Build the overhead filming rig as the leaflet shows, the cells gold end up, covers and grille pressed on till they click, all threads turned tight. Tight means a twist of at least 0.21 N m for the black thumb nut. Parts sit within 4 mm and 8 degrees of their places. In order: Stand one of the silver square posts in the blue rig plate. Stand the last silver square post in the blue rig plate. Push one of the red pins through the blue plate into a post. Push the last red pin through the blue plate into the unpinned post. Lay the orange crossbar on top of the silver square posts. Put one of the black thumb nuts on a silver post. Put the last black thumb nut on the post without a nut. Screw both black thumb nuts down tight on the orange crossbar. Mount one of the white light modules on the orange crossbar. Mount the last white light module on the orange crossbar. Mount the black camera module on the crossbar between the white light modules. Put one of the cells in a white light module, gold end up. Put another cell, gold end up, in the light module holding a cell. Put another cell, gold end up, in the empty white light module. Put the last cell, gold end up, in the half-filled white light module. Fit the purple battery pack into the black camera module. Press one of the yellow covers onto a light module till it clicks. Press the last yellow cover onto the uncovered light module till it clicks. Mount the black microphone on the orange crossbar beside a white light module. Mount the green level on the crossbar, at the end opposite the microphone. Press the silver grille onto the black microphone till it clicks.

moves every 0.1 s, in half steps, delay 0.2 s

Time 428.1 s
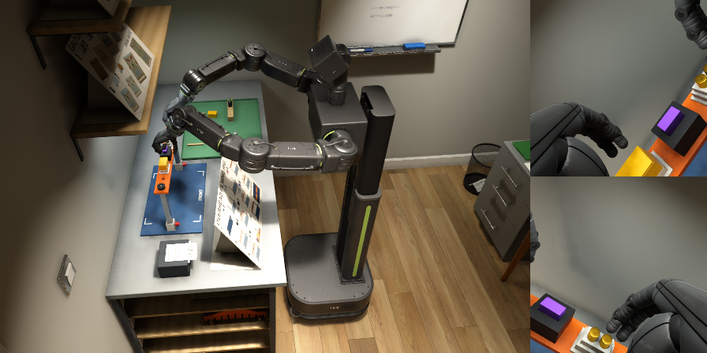C544 R406762600500596472400500499024t513521605i520557605m505558605r492533555l482533550e487722663 L406765564498600494598500478042t512488604i520433606m505433605r492466555l482467549e490732516

L587566520492560505500
L571550517494548504500
L553534512496538504500
L536520507496524502500
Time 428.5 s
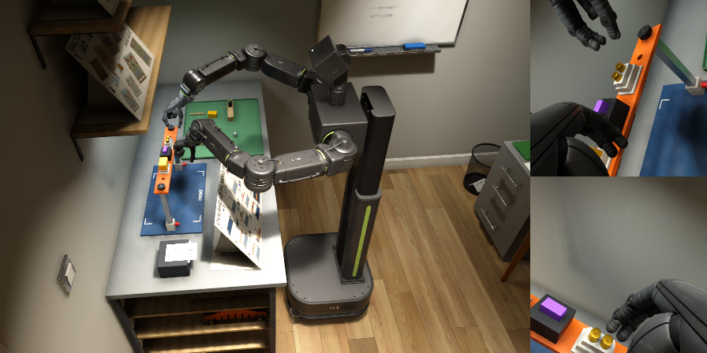C544 R406762600500596472400500499024t513521605i520557605m505558605r492533555l482533550e487722663 L422777567489599489581503442043t512488604i520433606m505433605r492466555l482467550e494738501

hold
hold
hold
hold
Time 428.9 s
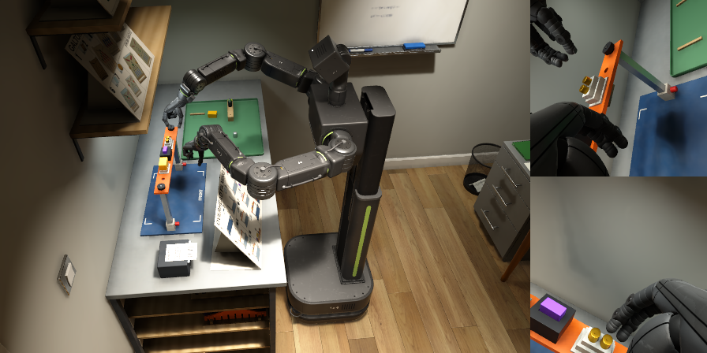C544 R406762600500596472400500499024t513521605i520557605m505558605r492533555l482533550e487722663 L428781569485598489571503429043t512488604i520433606m505433605r492466555l482467550e496740497

hold
hold
hold
L502500502
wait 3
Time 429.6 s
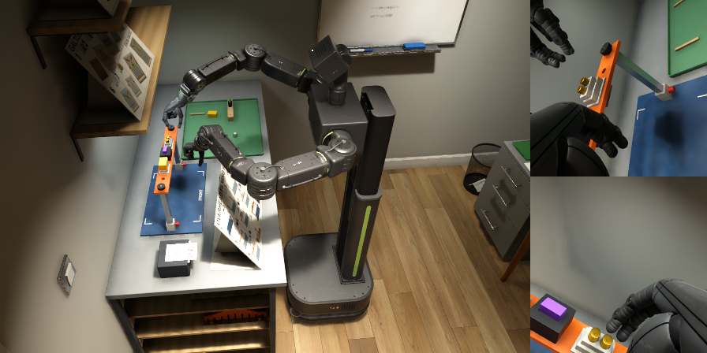C544 R406762600500596472400500499024t513521605i520557605m505558605r492533555l482533550e487722663 L428781569486598489570502429043t512488604i520433606m505433605r492466555l482467550e496740497

hold
B500498498
B501490492
B502480483
B502469473
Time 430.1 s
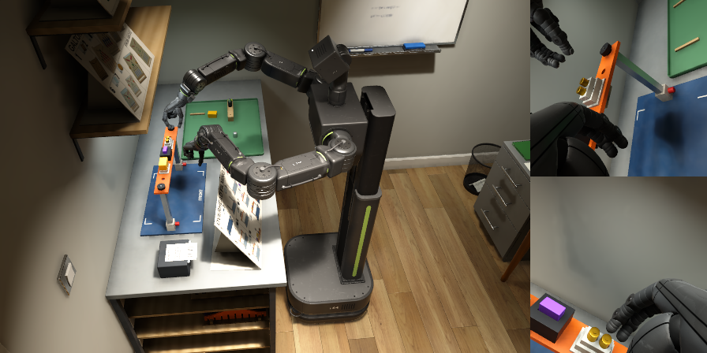C544 R406762601500596472400500500024t513521605i520557605m505558605r492533555l482533550e487722664 L428781570486598489570502429043t512488604i520433606m505433605r492466555l482467550e495740497

B502459465
B502450458
B503444452
B503439447
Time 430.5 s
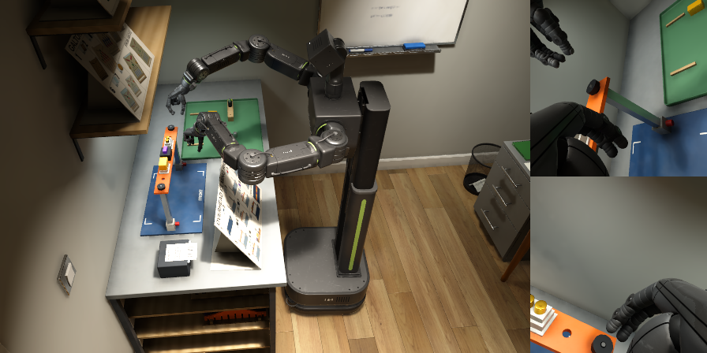C544 R406762629498596472400500508024t513521605i520557605m505558605r492533555l482533550e492722682 L425781596485598490564502423043t512488604i520433606m505433605r492466555l482467550e488740516

B503435444
B502434443
B502434443
B502437445
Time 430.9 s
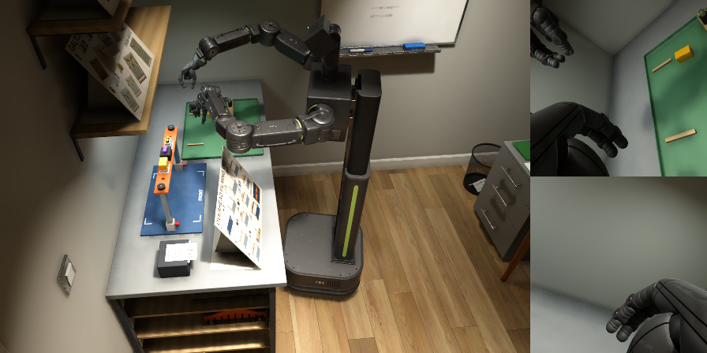C544 R413762681494596473403500523024t513521605i520557605m505558605r492533555l482533550e504722718 L426781645484598493551502414043t512488604i520433606m505433605r492466555l482467550e476740554

B503441449
B502447454
L499498492 B502454461
B502464469
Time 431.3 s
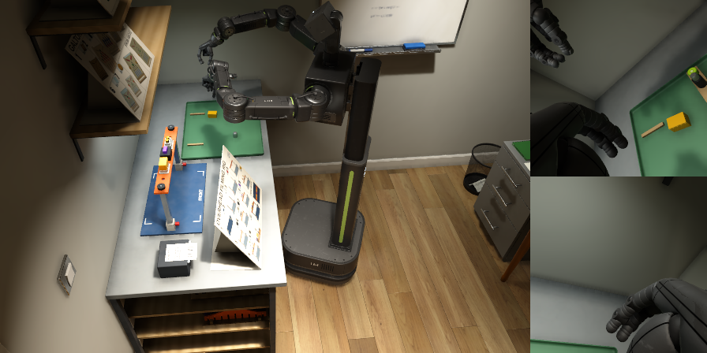C544 R428762732489596474408500538024t513521605i520557605m505558605r492533555l482533550e524722755 L436781695483598495537502407043t512488604i520433606m505433605r492466555l482467550e470740597

B502474477
B501485486
hold
hold
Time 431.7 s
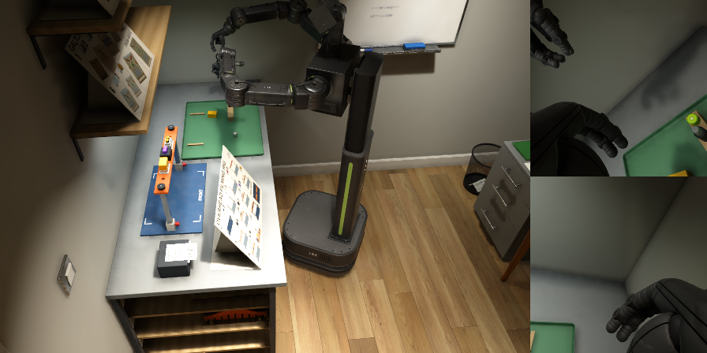C544 R439762758487596475411500546024t513521605i520557605m505558605r492533555l482533550e538722774 L444781720482598496529502404043t512488604i520433606m505433605r492466555l482467550e470740623

hold
hold
hold
hold
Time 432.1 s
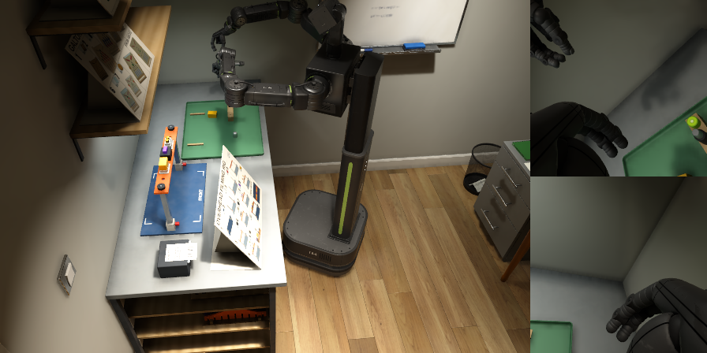C544 R439762757487596475411500546024t513521605i520557605m505558605r492533555l482533550e540722776 L443781720482598497529502404043t512488604i520433606m505433605r492466555l482467550e470740625

hold
hold
L494522501501506502500
L488548507499512503500
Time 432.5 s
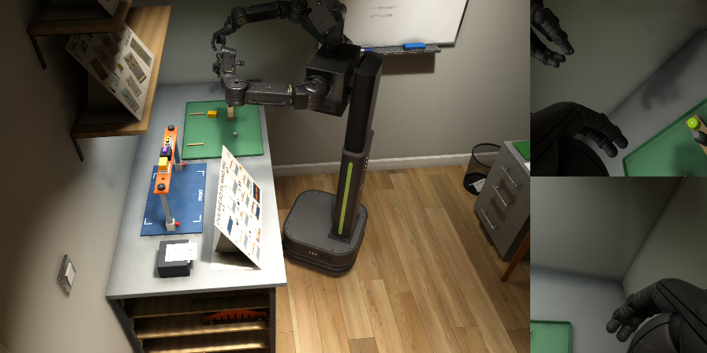C544 R439762758487596475411500546024t513521605i520557605m505558605r492533555l482533550e540722776 L444781721482598497529502404043t512488604i520433606m505433605r492466555l482467550e470740625

L478580514499518503500
L471598519498524505500
L466612522498528505500
L464618522499530507500
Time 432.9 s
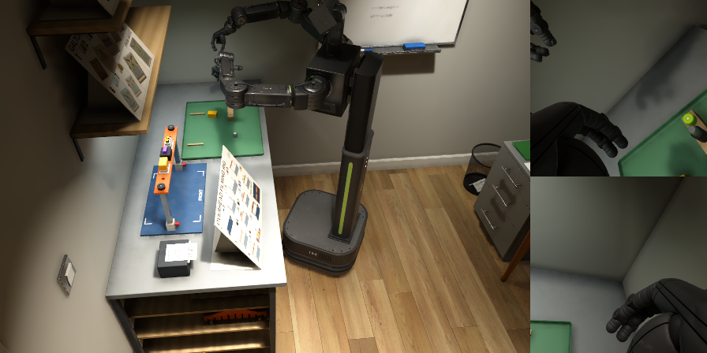C544 R439762758487596475411500546024t513521605i520557605m505558605r492533555l482533550e540722776 L441789722481598497523502403043t512488604i520433606m505433605r492466555l482467550e469744627

L464622522499530507500e511568550
L466622522499528507500
L469616518499524507500
L471606513500520504500
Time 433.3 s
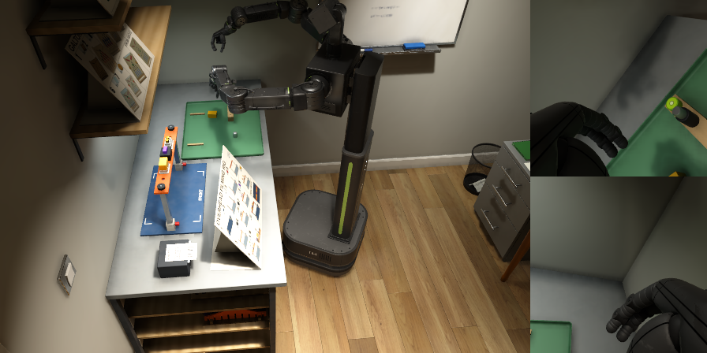C544 R439762758487596475411500546024t513521605i520557605m505558605r492533555l482533550e540722776 L435808726478598499507501400043t512488604i520433606m505433605r492466555l482467550e470754633

L475592509500514504500
L480578504502510504500
L487562501
L491546500
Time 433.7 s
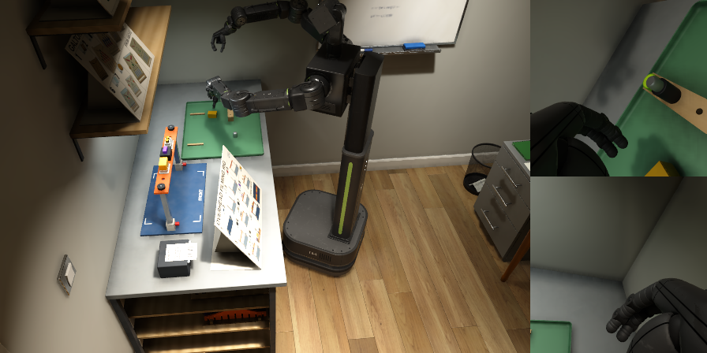C544 R439762758487596475411500546024t513521605i520557605m505558605r492533555l482533550e540722776 L430825728476597501496500400043t512488604i520433606m505433605r492466555l482467550e473765641

L497528499
L499512498
hold
hold
